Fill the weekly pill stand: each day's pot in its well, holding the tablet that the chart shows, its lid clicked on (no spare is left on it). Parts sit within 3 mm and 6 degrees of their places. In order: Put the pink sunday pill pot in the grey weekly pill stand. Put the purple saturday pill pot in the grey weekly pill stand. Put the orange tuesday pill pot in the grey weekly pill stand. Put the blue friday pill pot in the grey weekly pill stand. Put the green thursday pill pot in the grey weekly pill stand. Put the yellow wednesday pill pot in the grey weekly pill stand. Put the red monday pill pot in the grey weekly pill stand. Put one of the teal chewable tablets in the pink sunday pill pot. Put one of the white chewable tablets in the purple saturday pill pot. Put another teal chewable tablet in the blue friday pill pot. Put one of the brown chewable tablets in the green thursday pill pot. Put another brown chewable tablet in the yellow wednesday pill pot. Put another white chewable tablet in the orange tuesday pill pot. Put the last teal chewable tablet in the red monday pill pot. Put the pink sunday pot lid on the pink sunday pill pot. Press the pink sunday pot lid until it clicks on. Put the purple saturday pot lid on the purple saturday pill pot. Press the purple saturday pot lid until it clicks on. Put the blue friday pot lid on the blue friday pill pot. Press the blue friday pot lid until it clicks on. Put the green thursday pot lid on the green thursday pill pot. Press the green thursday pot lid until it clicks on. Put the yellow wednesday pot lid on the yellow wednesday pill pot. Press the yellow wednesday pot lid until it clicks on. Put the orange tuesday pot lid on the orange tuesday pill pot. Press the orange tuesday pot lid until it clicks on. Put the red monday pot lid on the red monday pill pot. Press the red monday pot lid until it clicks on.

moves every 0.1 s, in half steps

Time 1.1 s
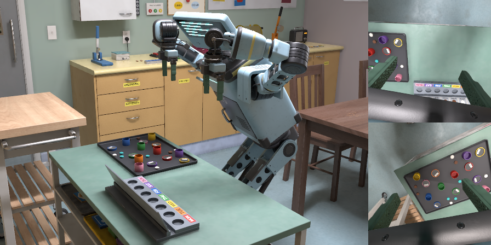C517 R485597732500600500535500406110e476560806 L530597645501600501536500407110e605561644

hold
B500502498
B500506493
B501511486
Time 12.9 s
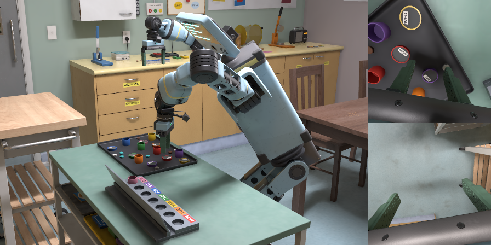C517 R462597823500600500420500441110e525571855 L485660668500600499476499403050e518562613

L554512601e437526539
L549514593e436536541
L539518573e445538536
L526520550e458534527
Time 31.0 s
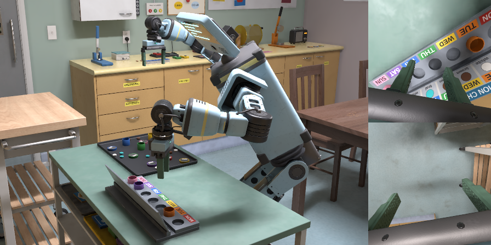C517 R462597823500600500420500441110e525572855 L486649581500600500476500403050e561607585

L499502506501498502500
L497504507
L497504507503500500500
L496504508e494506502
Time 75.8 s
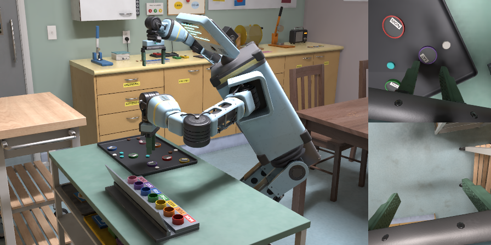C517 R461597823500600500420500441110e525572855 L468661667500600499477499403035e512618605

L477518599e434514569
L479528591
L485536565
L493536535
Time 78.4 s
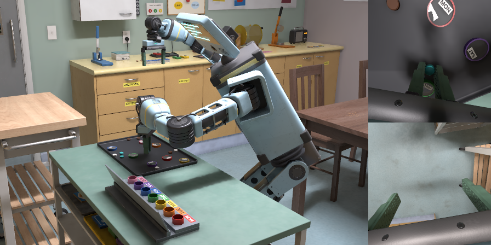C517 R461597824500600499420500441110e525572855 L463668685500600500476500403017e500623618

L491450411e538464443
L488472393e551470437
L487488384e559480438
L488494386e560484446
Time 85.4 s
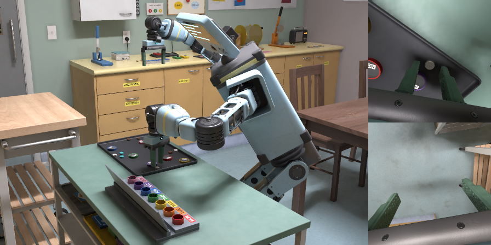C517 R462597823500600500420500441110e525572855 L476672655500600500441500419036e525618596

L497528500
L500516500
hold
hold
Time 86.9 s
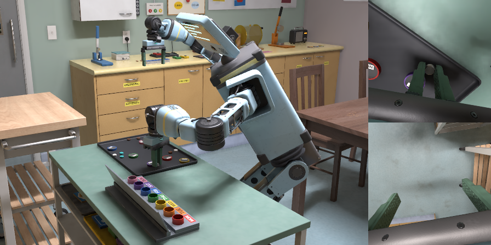C517 R461597823500600500420500441110e525572855 L475670654500600500441500419017e525618596

L489432454500490500500
L484448428502484499500
L479470407500478500500
L475488398500476500500
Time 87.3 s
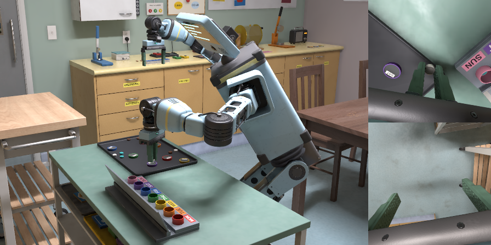C517 R462597823500600499420500441110e525572855 L471661638500600500453500412017e532613592

L475498395500476500500
L475502395500476500500
L475506395498476501500
L476510400498478501500
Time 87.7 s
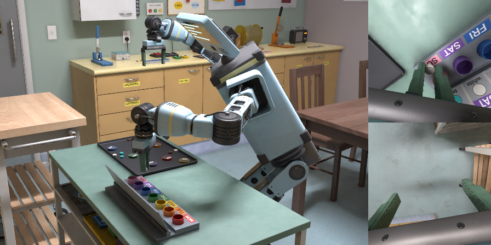C517 R462597823500600499420499441110e525572855 L466662615500600501469501405017e538611589

L476510407498480501500
L482512427
L489512449497496500500e497492500
L494508475e496494501
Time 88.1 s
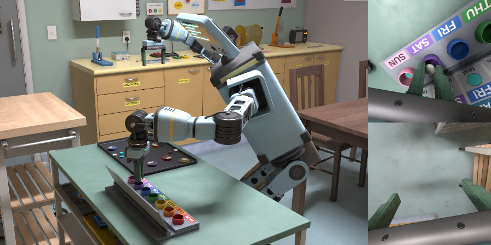C517 R462597823500600500420500441110e525572855 L462664601500600500476500403017e539610589

L497502492500498500500
L501502502
hold
hold
hold
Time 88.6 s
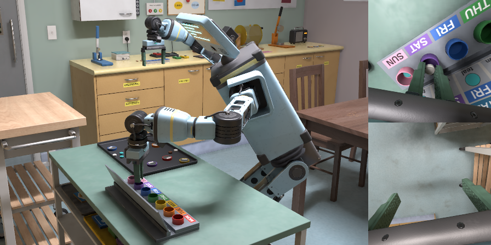C517 R462597823500600500420500441110e525572855 L462664601500600500477500403017e539610589

L499508498
L497516500
L497514500
L500506500
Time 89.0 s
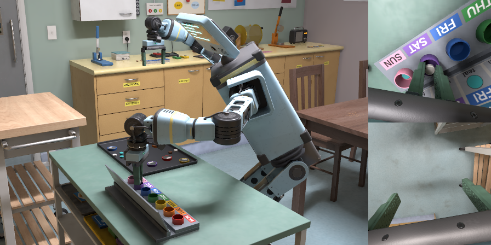C517 R461597823500600500420500441110e525572855 L462666601500600500477500403017e538611589

hold
hold
L500500500500500500523
hold
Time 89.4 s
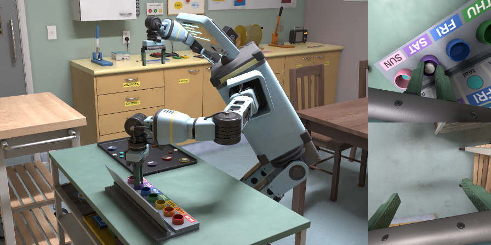C517 R462597823500600500420500441110e525572855 L462666601500600500477500403028e538611589

hold
hold
hold
hold
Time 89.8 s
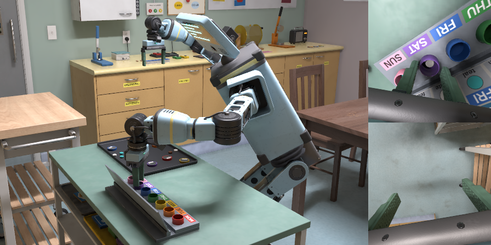C517 R462597823500600500420500441110e525572855 L462666601500600500477500403040e538611589

hold
L495484511
L491470526
L483468559500502500500
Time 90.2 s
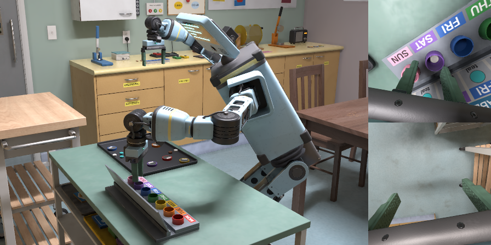C517 R462597823500600500420500441110e525572855 L461662605500600500477500403040e537610589

L473476587500502500496
L466486605500504500500
L466492607
L465494610500504500500
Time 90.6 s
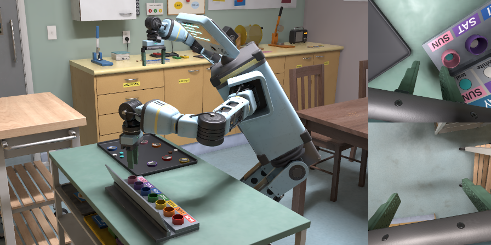C517 R461597823500600500420500441110e525572855 L454660627500600500474500403036e526613595

L466496607e432508543
L466500607500504500500e433506547
L467502609e433510555
L467504609500504500500e436510558
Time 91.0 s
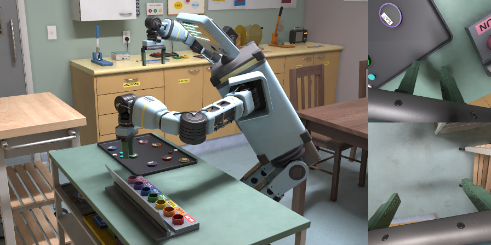C517 R462597823500600500420500441110e525572855 L447659651500600500472500404036e511615605

L466504607501504502500
L466508607501504502500
L466512607
L468522604500504500500
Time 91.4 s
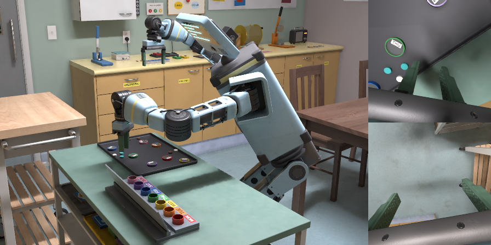C517 R462597823500600500420500441110e525572855 L439662673500600500469500405036e497618620

L469530595
L478536567
L488536535
L496526512
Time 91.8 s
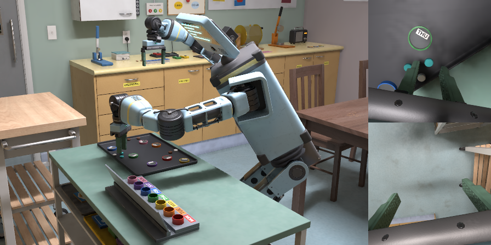C517 R461597823500600500420500441110e525572855 L435669686500600500468500405036e491621633

L500508503
hold
hold
L497514500
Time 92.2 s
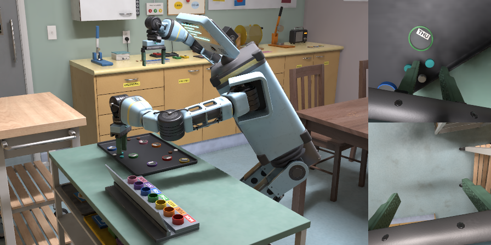C517 R462597823500600500420500441110e525572855 L435669686500600500468500405036e491622633

L497528500e501506502
L500534500e503508500
L500528500
L500518500
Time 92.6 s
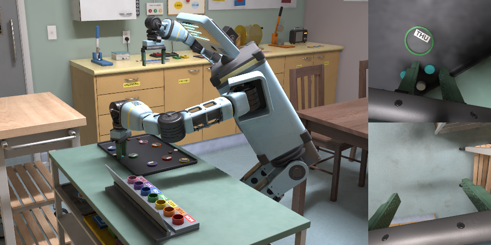C517 R462597823500600500420500441110e525572855 L435676686500600500468500405036e491624633

hold
hold
L500500500500500500477
hold
hold
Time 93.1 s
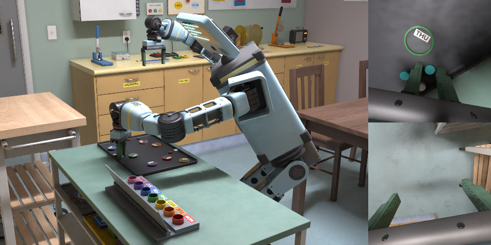C517 R462597823500600500420500441110e525572855 L435676686500600500468500405018e491624633

hold
hold
L500500500500500500496
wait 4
L500480500
L501460494
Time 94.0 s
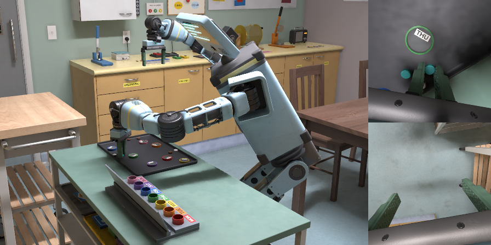C517 R461597823500600500420500441110e525572855 L435673686500600500468500405017e491623633

L507440475
L518436453
L527448427500498500500
L533472408
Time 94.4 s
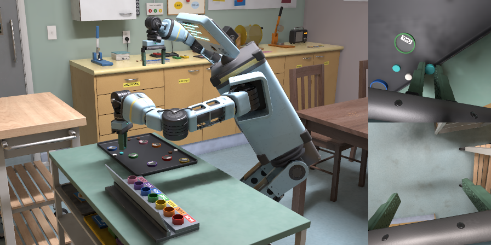C517 R462597823500600499420499441110e525572855 L439662674499600500469499405017e494619625

L536486399502498499500e554486420
L536492399500498497500
L534494400499496498500
L537498400
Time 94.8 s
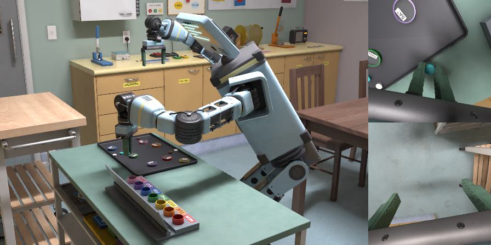C517 R462597823500600499420499441110e525572855 L447660652500600500471500404017e507616609

L536498399500498500500
L535500397500496500500
L535502397
L536504399500498500500
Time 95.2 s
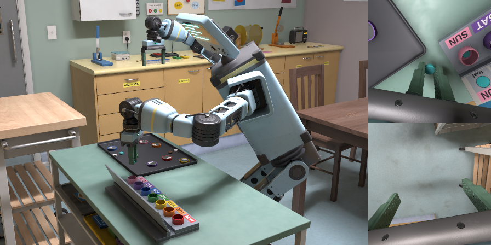C517 R462597823500600499420499441110e525572855 L455660630500600500473500404017e522614597

L536504401500496500500
L536506399
L536506399499498498500
L536508401499498498500
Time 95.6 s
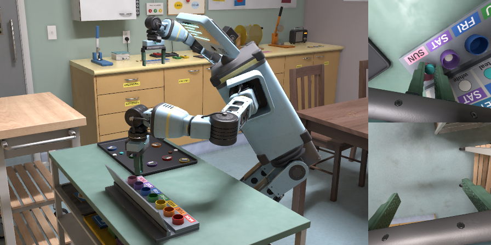C517 R462597823500600499420499441110e525572855 L463661609500600500475500403017e536611590

L534508403500496500500
L533508408
L527508427
L517510448
